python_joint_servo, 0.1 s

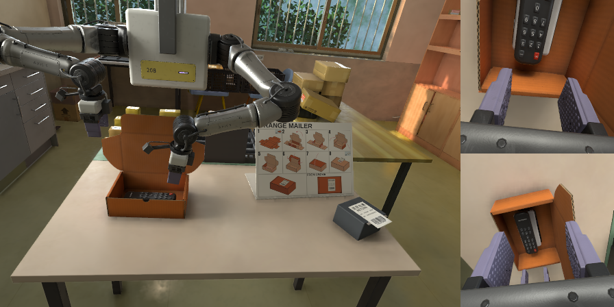R joints 93 50 -104 131 90 -81 -8, 365 -187 1069, -10 0 -100, -100 2 10, 60. L joints 74 30 -103 110 77 -66 -8, 406 56 933, -11 -19 -98, -99 0 11, 54. Torso joints 435. Base. Camera 1216 137 1436, -88 11 -45, 7 99 9
right.servo_j([1.624, 0.868, -1.809, 2.292, 1.565, -1.413, -0.142])
right.gripper.move(0.060)
left.servo_j([1.289, 0.527, -1.794, 1.925, 1.343, -1.149, -0.134])
left.gripper.move(0.054)
torso.move(0.435)
base.move(0.000, 0.000, 0.000)

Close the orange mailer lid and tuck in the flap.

right.servo_j([1.624, 0.867, -1.809, 2.291, 1.565, -1.413, -0.142])
left.servo_j([1.266, 0.712, -1.747, 1.965, 1.475, -1.082, -0.321])
